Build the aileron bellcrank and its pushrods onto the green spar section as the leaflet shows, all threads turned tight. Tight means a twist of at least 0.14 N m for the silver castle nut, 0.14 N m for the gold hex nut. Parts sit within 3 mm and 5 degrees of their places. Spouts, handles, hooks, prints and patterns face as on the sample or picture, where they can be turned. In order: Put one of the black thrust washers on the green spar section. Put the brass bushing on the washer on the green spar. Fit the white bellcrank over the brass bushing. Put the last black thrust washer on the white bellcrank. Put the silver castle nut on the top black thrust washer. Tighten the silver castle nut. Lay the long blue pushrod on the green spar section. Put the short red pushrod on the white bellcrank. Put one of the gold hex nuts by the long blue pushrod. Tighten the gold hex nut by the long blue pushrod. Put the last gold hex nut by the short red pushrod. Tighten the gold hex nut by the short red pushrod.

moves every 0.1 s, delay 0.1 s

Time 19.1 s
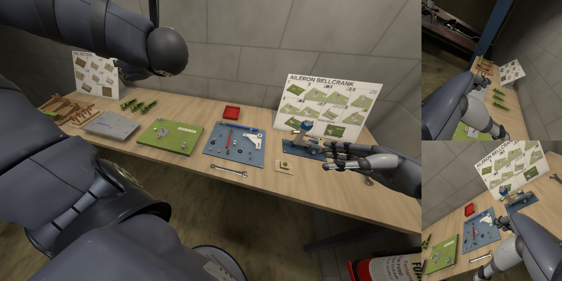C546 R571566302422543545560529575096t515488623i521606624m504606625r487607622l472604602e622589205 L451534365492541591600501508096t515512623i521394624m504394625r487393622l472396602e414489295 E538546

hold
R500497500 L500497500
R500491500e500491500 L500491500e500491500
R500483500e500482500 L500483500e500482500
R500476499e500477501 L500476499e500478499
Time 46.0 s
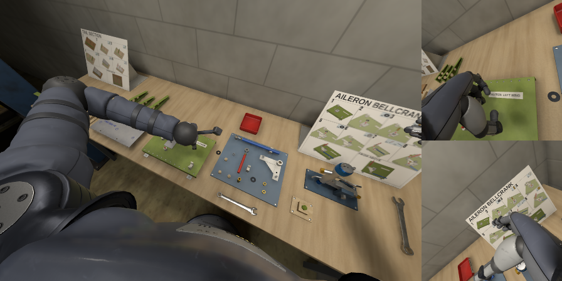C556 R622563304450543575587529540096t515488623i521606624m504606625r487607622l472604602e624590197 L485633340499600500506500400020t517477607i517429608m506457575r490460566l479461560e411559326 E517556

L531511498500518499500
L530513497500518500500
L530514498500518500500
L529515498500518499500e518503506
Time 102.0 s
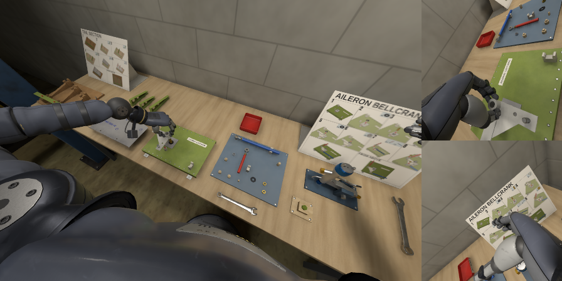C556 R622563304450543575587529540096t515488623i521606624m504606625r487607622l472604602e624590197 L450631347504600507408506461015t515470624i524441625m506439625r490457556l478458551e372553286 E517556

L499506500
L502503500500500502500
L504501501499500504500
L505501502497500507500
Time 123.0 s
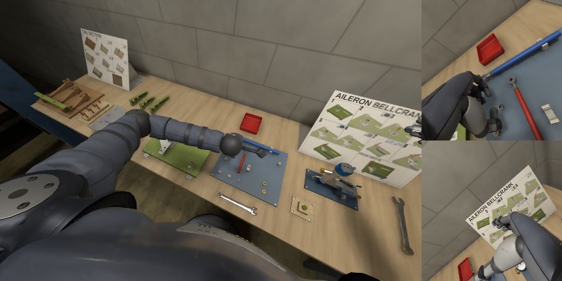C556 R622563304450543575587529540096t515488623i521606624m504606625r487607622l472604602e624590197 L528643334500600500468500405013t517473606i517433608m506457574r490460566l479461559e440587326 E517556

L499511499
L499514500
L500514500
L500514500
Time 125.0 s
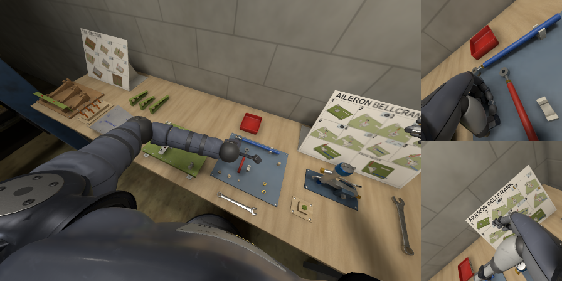C556 R622563304450543575587529540096t515488623i521606624m504606625r487607622l472604602e624590197 L528654334501600500468500405003t517467606i518442608m506457573r490460566l479461559e440592323 E517556

Lm500500497l501500497
Lt500495498i501506498m500500497r500500497
Lm500500497r500500497l501499498
Lm500500497l500500498
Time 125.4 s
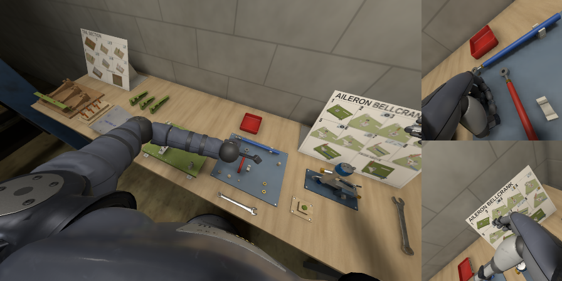C556 R622563304450543575587529540096t515488623i521606624m504606625r487607622l472604602e624590197 L528654334501600500468500405002t518467606i519443608m506457569r490460562l479460556e440592323 E517556

L499500500m500500497r500500497l500500498
L498494500500499501500
L496487501500497501500m500500497r500499497l500499498e499493504
L490480502500494500500e494490505
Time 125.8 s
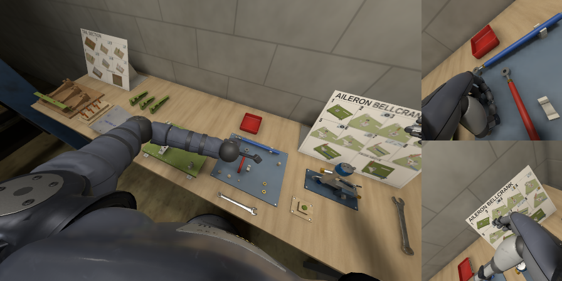C556 R622563304450543575587529540096t515488623i521606624m504606625r487607622l472604602e624590197 L527651334500600500470500405002t518467607i519443608m506457566r490460559l479460554e440591324 E517556

L481477504500490500500
L471475505500486500500m500499498r499499498l500499498
L462474507500483500500
L456479508500481500500e471492498
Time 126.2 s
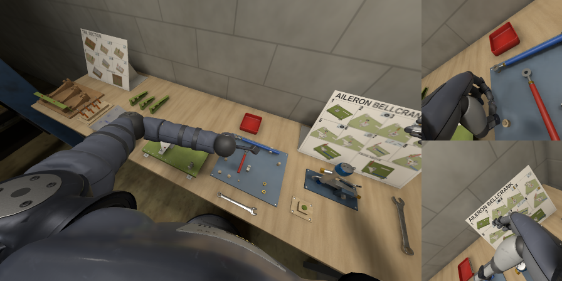C556 R622563304450543575587529540096t515488623i521606624m504606625r487607622l472604602e624590197 L515641336500600500489500401002t518467607i519443608m506456563r490459557l478459551e432588325 E517556

L452485509500481500500m500499499r500498499e468491496
L451491510500481500500e466492493
L450494510499481501500e466493491
L450495510499481501500e466492489
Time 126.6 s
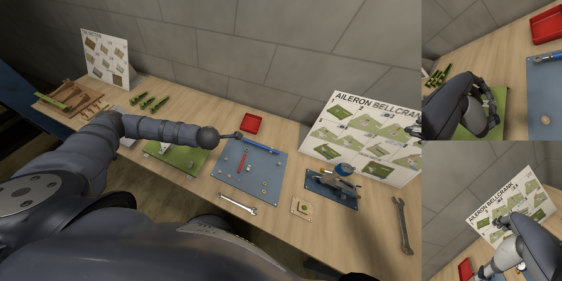C556 R622563304450543575587529540096t515488623i521606624m504606625r487607622l472604602e624590197 L494636340501600500517500402003t518467607i519443608m506455563r490457556l478459551e418584322 E517556

L450496509500482501500e466491487
L453496509500483501500e469491487
L457496508500484500500e472491487
L461497507500485500500e476490488
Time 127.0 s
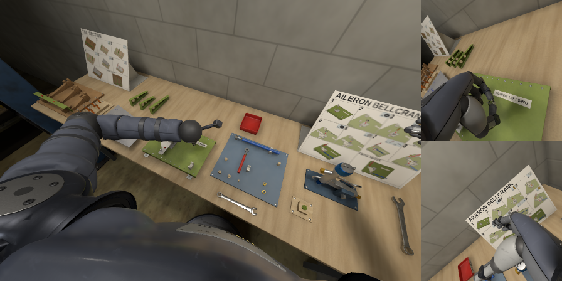C556 R622563304450543575587529540096t515488623i521606624m504606625r487607622l472604602e624590197 L474634344500600500542500409003t518467607i519443608m506455563r490457556l478459551e404580316 E517556

L464498507500486500500
L465499506500487501500
L466500506500487501500
L468503506500488500500
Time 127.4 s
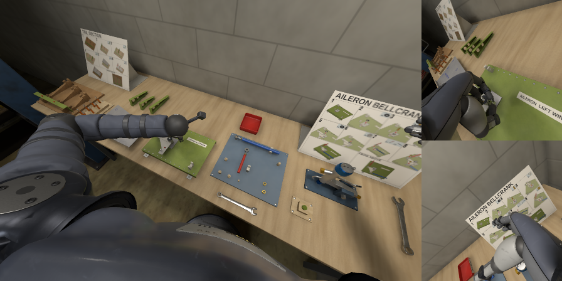C556 R622563304450543575587529540096t515488623i521606624m504606625r487607622l472604602e624590197 L459633346500600500560500420003t518467607i519443608m506455563r490457556l478459551e395577310 E517556

L472506506500489500500
L480508504500492501500
L489508502500495501500
L495505501500498500500
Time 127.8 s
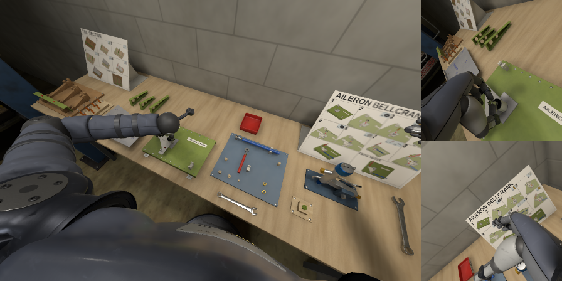C556 R622563304450543575587529540096t515488623i521606624m504606625r487607622l472604602e624590197 L450636348500600500569500428003t518467607i519443608m506455563r490457556l478459551e391576307 E517556

hold
hold
hold
L500503501
L500506502
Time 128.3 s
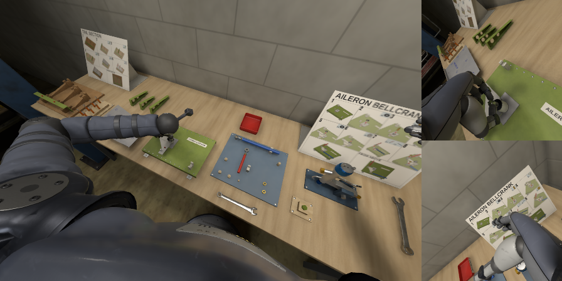C556 R622563304450543575587529540096t515488623i521606624m504606625r487607622l472604602e624590197 L449637348500600500569500428003t518467607i519443608m506455563r490457556l478459551e391576306 E517556

L501507501
L501507500
hold
hold
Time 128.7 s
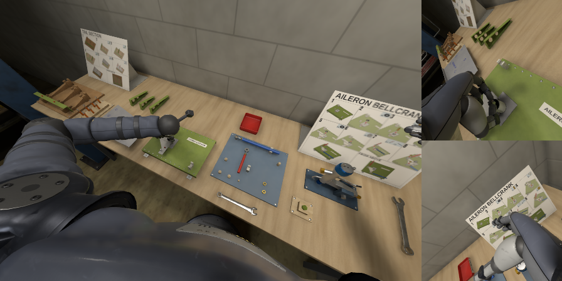C556 R622563304450543575587529540096t515488623i521606624m504606625r487607622l472604602e624590197 L449640349500600500569500428003t518466606i519443608m506455563r490457556l478459551e391577306 E517556

hold
L500501500500514500500t501493497i501509495
L500501500500529500500t501492496i501510494
L500500500500542500500t501491496i502510494e472475478
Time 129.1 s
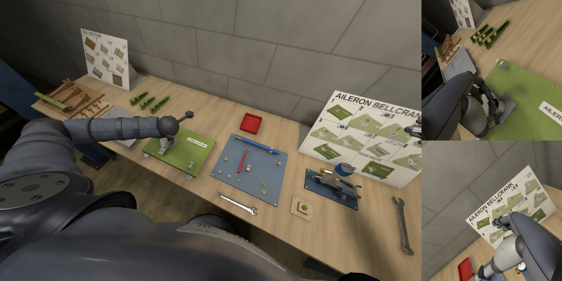C556 R622563304450543575587529540096t515488623i521606624m504606625r487607622l472604602e624590197 L449640349500600500558500419003t518467607i518443608m506455563r490457556l478459551e387574303 E517556

L500500501500551500500
L500500501500555500500
L500500500500554500500
L500500500500546499500
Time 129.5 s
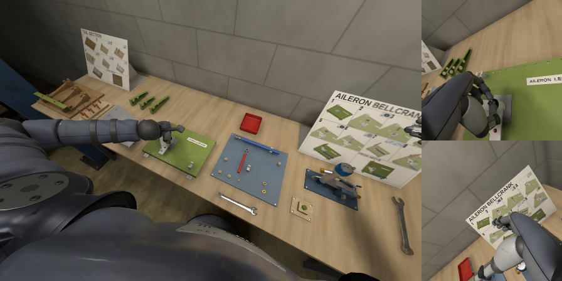C556 R622563304450543575587529540096t515488623i521606624m504606625r487607622l472604602e624590198 L450640349499600500488499401003t518467607i518443608m506455563r490457556l478459551e377562292 E517556

L500500500500537499500
L500500500500532499500
L500500500500530500500
L500500500500528500500
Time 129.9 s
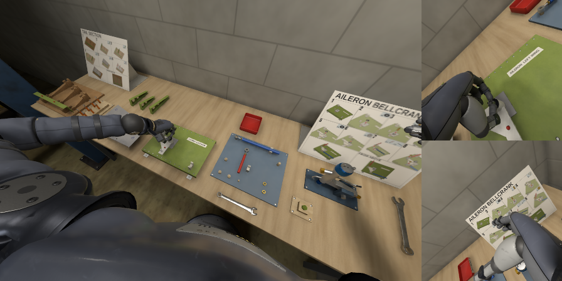C556 R622563304450543575587529540096t515488623i521606624m504606625r487607622l472604602e624590197 L450640349500600499438499421003t518467607i518443608m506455563r490457556l478459551e374558289 E517556

L500500500501527500500e502496505
L500500500501527500500
L500500501500529500500
L500500501500532500500
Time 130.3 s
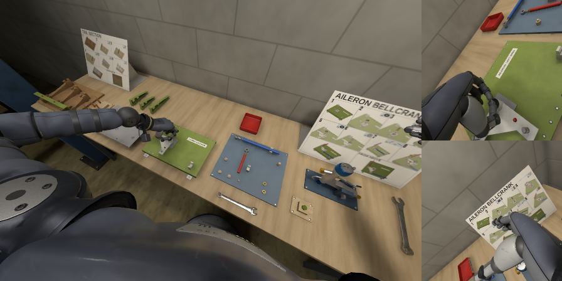C556 R622563304450543575587529540096t515488623i521606624m504606625r487607622l472604602e624590197 L450640349499600500412499452003t518467607i518443608m506455563r490457556l478459551e376558292 E517556

L500500500500534500500
L500500500500537500500
L500500500500545500500
L500500500500552500500e525511532
